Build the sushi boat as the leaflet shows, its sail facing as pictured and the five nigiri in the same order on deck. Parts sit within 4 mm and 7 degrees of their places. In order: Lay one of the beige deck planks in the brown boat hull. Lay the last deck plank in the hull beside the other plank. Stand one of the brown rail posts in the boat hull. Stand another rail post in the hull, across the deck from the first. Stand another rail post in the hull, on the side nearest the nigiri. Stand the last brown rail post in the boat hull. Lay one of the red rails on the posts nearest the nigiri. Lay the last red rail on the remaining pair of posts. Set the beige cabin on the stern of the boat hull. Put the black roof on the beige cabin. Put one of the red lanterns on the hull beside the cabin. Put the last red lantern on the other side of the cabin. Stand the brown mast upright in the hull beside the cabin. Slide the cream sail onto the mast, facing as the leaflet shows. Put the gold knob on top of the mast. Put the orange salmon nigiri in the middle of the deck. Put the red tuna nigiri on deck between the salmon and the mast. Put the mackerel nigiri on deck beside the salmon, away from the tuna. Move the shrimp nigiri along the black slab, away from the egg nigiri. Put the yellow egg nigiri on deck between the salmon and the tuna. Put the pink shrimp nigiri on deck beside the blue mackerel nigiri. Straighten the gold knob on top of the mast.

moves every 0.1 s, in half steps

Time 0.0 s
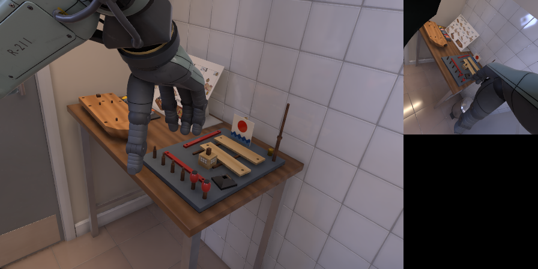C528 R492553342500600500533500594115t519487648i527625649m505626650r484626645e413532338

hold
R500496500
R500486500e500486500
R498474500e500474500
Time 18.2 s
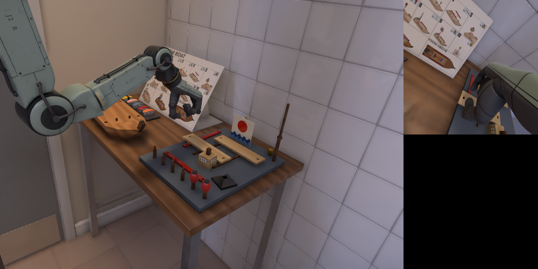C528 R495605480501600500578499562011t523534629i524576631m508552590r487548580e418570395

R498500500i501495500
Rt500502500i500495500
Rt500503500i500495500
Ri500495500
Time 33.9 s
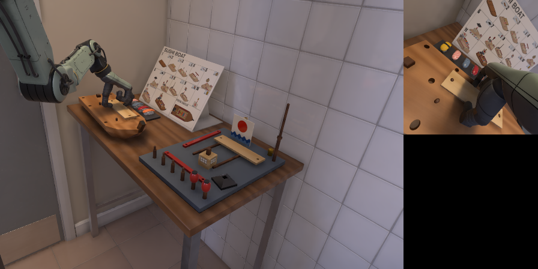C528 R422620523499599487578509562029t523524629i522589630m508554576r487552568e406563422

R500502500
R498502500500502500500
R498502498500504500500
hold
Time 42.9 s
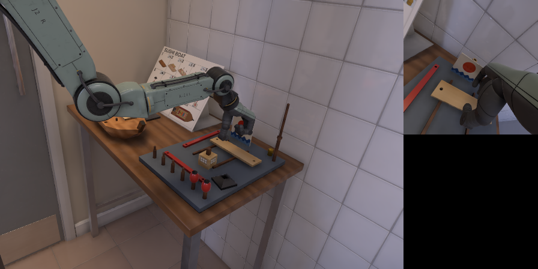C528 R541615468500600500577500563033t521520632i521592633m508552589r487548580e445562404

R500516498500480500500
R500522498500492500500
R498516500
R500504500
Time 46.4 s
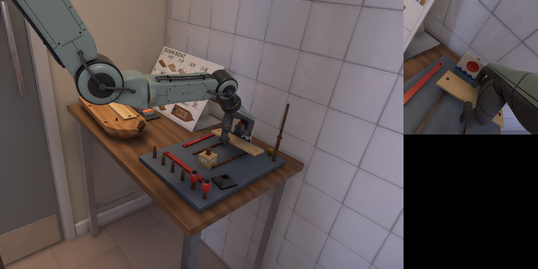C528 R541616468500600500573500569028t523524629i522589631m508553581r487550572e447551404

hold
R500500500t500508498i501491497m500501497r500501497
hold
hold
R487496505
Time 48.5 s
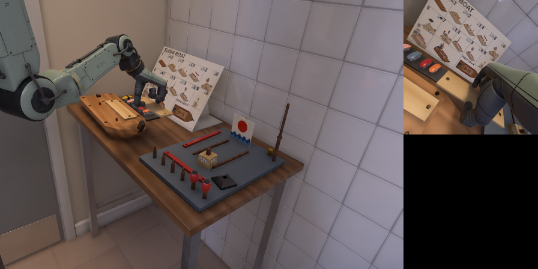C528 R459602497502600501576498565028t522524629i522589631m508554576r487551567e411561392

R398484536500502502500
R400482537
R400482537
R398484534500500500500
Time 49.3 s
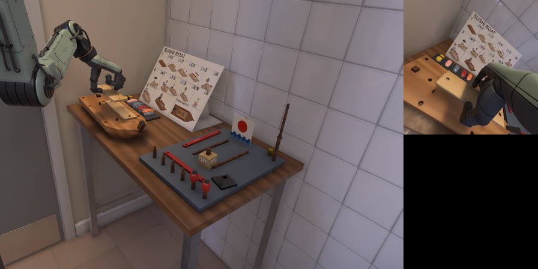C528 R415601512503600502578497563028t522524629i522589631m508554576r487551567e405559404

R471572511
R494572501
R502554498
R504530496502500500500
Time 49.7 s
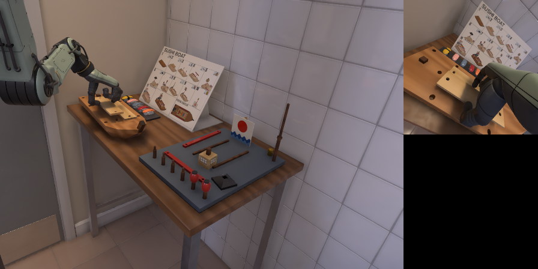C528 R413614513502600501578498562028t522524629i522589631m508554576r487551567e404559405

R502512498
hold
hold
hold
R500504498504498502500
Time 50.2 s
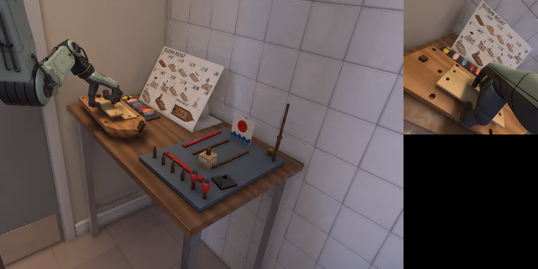C528 R413615513502600502578497562028t522524629i522589631m508554576r487551567e404559404

R498508498506496503500
R498510498
R500508500
R500510500
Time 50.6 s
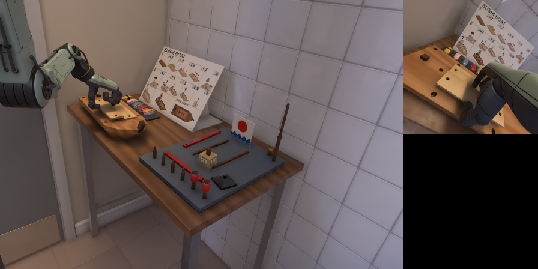C528 R413617513501600505577496564028t522524629i522589631m508554576r487551567e404559402

R500508500
R500510500
R500512500500500500500
hold
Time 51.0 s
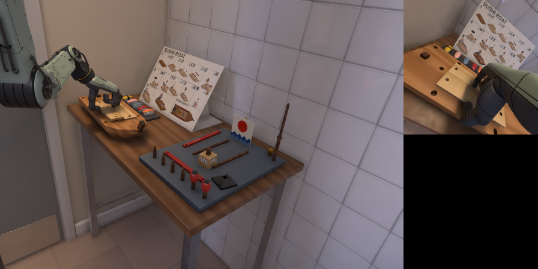C528 R413619513501600505577496563028t522524629i522588631m508554576r487551567e404559402

hold
hold
R500486500
R500474500
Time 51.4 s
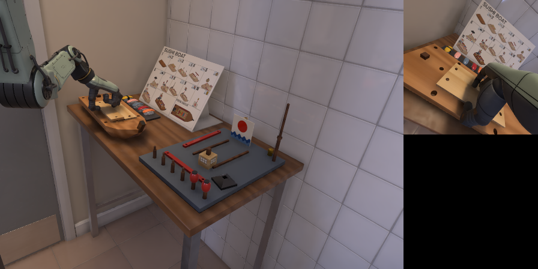C528 R413618513501600505577496563028t522524629i522588631m508554576r487551567e404560402

R500482500
hold
hold
R502498498509500509500
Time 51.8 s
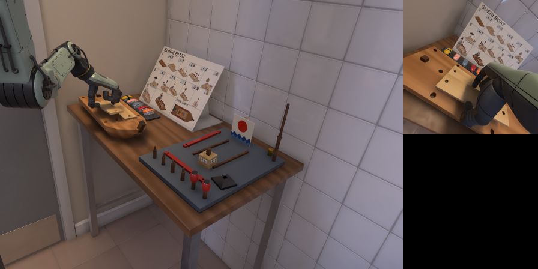C528 R413616513501600505577496564028t522524629i522588631m508554576r487551567e404560402

R502498496519500516500
R502500496513500511500
hold
R500500500
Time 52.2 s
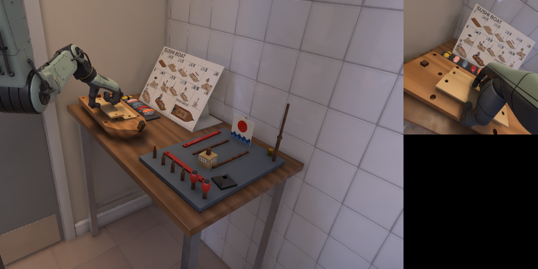C528 R413615512493599513577497563028t522524629i522588631m508554576r487551567e406560397

hold
hold
R500500500
hold
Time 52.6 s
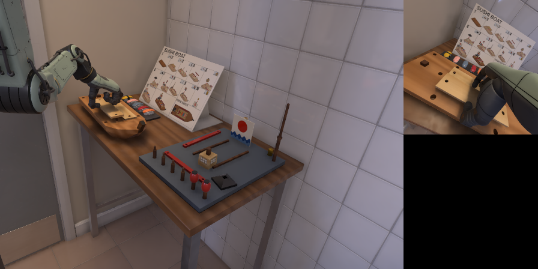C528 R413616512493599513577497563028t522524629i522588631m508554576r487551567e406560397

hold
R500500500502500502500
R502502500504500504500
R502506498
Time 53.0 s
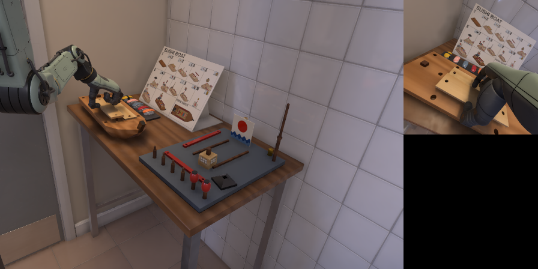C528 R413616513492599515577497563028t522524629i522588631m508554576r487551567e406561396

R500508498
R500508498
R500508500
R500508500
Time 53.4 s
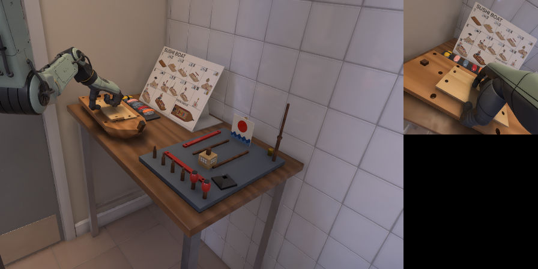C528 R413618512492599515577497563028t522524629i522588631m508554576r487551567e406561396

R500506500
R500504500
hold
hold
R500498500t499506499i501493498
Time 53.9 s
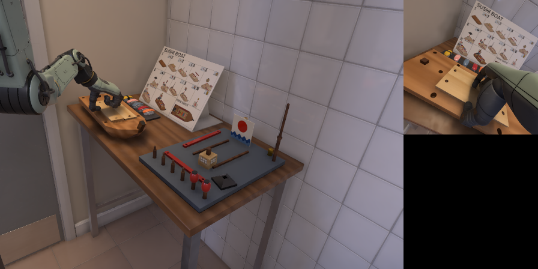C528 R413619512492599515577497563028t522524629i522588631m508554576r487551567e406561396

R500496500t500502499i501498499
R500496498t500499500i500501500
R500492498500498500500t500502499i500498500m500499513r500497512
R500480500t500505499i500495499m500498511r500497511
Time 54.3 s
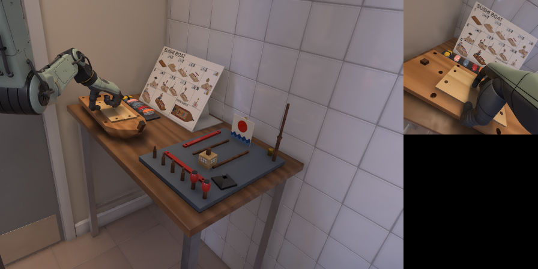C528 R413618512492599515577497564028t522524629i522588631m508553580r487550570e406561396

R500464500500496500500t500508498i501493498m500500504r500499504
R502440500498488498500t501508498i501493498m500500496r500500497
R507424495496480498500t500500501i500499501m500500504r500500503
R525430474496472498500t500500501i500498502
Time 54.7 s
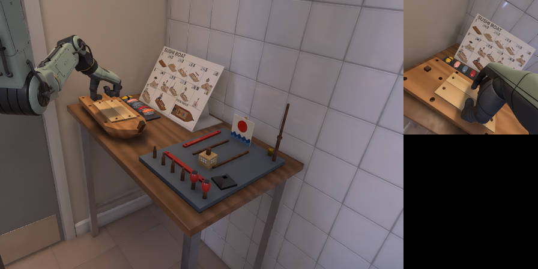C528 R414605512491599513571497570016t523532628i523581629m508552585r487548576e406561395

R547450450496468498500t499500501i500497502
R562474436496470498500t500503500i501496500
R569492428496472498500t500502500i500499500
R571502426496474496500t500503499i500497499m500500498r500500499
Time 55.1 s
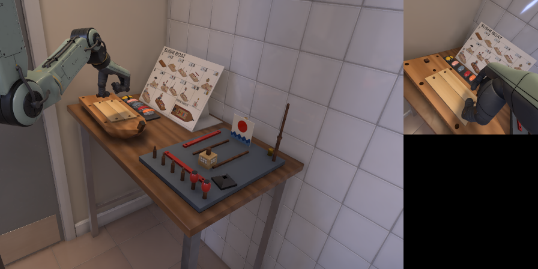C528 R426598498491599508553498585013t522533629i523578631m508552590r487549580e407561383

R569506428496474496500t499500500i500499500m499500500r500499500
R567506430496476496500t500501500r500500501
R565506432498476496500t500502499i500497499m500500499r500500499
R565506434498476496500t500501500i499500500m501500500r500501500
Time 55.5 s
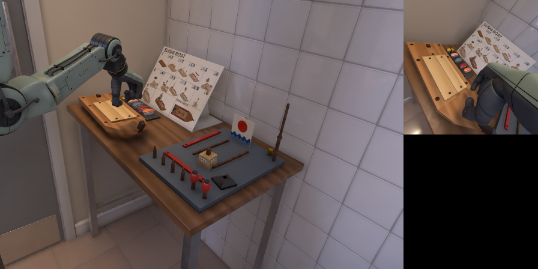C528 R441599482492600505535498594010t522535628i523576630m508552589r487548580e403561374

R565504434496476496500t500501500i500501500
R563506434496476496500t500500501m500500501r500500501
R563506434496476496500
R565506432496476496500
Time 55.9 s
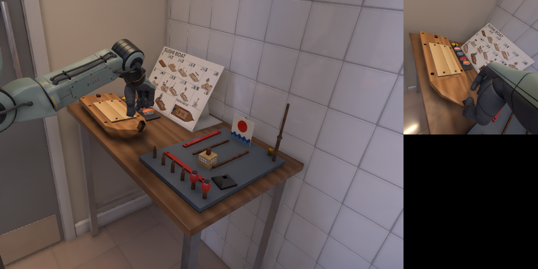C528 R455600467494600503517498599010t522536629i523577630m508552589r487549580e399561375

R567506430496476496500
R567508430497474494500
R567516430497472494500
R558530439496472496500
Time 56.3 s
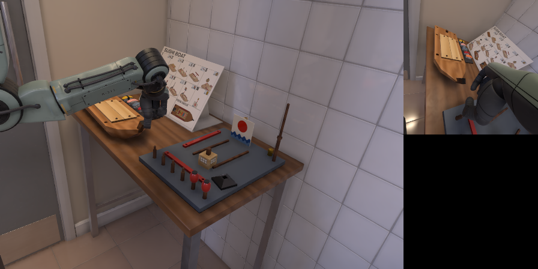C528 R470602451498600502497498600010t522536629i524577630m508552590r487549580e403561380

R536554463496474496500
R515564485496480496500
R504552496496488498500
R500532498
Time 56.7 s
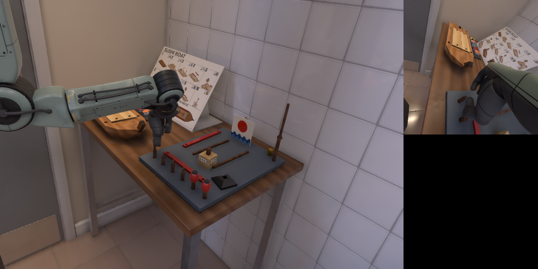C528 R475614446499600501482499598010t522536629i524577630m508552590r487549580e407561383

R498516500
hold
R500500500
hold
R500500500
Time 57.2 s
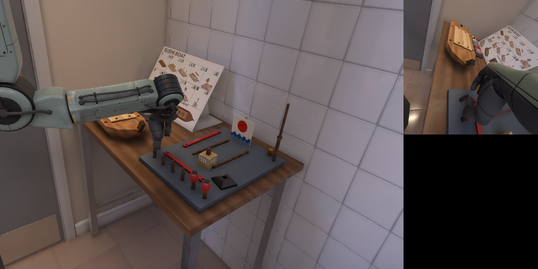C528 R475616446500600500482500598010t522536629i524577630m508552590r487549580e407561383

hold
R500504500
R500516500
R500526500
R500528502
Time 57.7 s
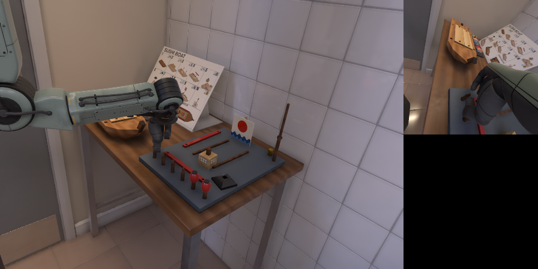C528 R475619446500600500482500598010t522536629i524577630m508552590r487549580e407561383

R500524500
R500520500
R500516500
R500510500
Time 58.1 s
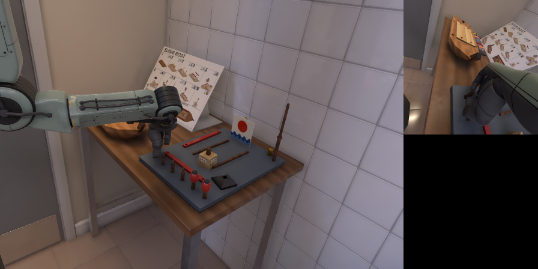C528 R475624446500600500482500598010t522536629i524577630m508552590r487549580e408561383

R500506500
hold
hold
Rt500503500i500497500
R500500500t500505500i500495500
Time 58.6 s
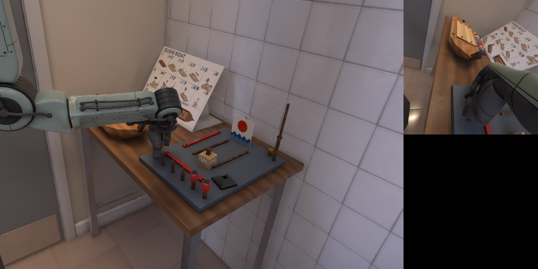C528 R475625446500600500482500598009t522536629i524577630m508552590r487549580e408561383

hold
Ri501495500
Ri501495500
Rt500501500i501495500
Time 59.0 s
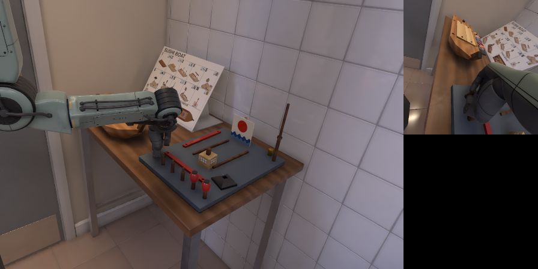C528 R475625446500600500482500598002t522540629i524570631m508552590r487549580e408561383

Rt500499500i500498500
Rt500501499i500499499m500500499r500500499
Rt500504498i500497498m500500496r500500496
Rt501504498
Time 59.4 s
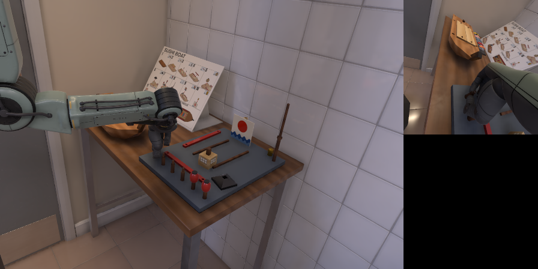C528 R475625446500600500482500598001t522541629i525569630m508552588r487549578e408561383

Rt501505498i501496498m500500496r500500496
Rm500500496r500500497
Rm500500496r500500497
Ri500496499m500500496r500500497
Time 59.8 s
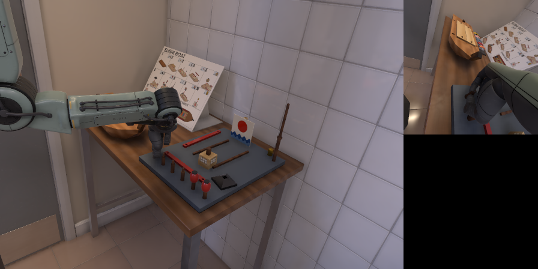C528 R475625446500600500482500598000t522541628i525568630m508552582r487549574e408561383

Rm500500496r500501497
R500494500m500500496r500501497
R500478500
R500460500500498500500m500501498r500501497
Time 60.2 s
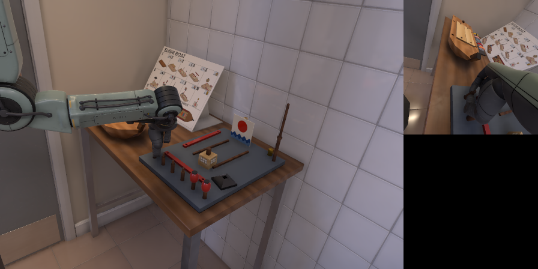C528 R475623446500600500482500598000t522541628i524568631m508552578r487550570e407561383

R500444502500494500500
R498440520500490500500
R494450558500486500500i501496498m500501499r499501499
R494466588500484500500
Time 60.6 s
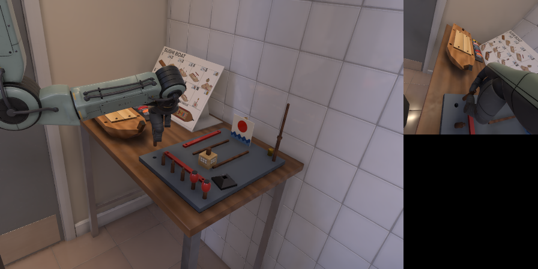C528 R475611452501600500475500597000t522541628i524568631m508554576r486551568e411561385

R492480600500484502500
R490486604500484502500
R488486603502484500500
R482484603502484500500
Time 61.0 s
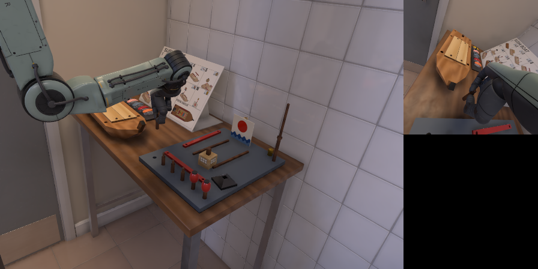C528 R472607475500600499463501593001t522541628i525568631m508554576r486551567e422560395

R470484600502484500500
R459484594502484500500
R447484587502484500500
R434482578502482500500
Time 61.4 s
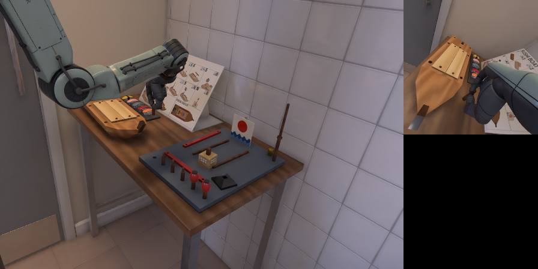C528 R464603496500600499451501587001t522541628i525568631m508554576r486551567e428556407

R423484567502482500500
R426498555502484500500
R446528537502486502500
R468548521502488502500
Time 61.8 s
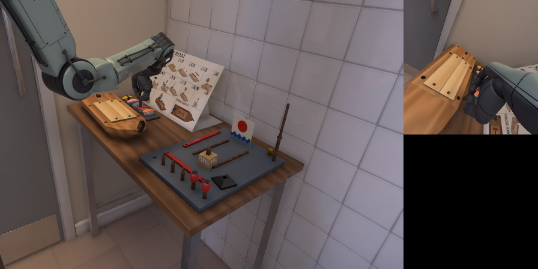C528 R449604508501600499440501580001t522541628i525568631m508554576r486551567e427554414

R487548509502492500500
R498534502
R502516498
hold
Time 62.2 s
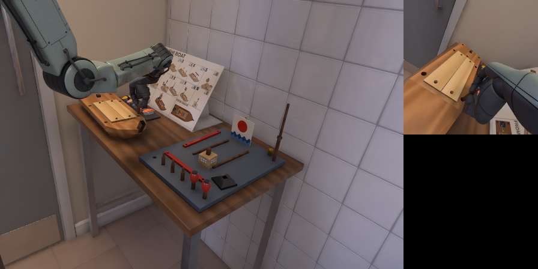C528 R448611509500600500437500578001t522541628i525568631m508554576r486551567e427554415

hold
hold
R500504500501500506500
R500508500501500508500
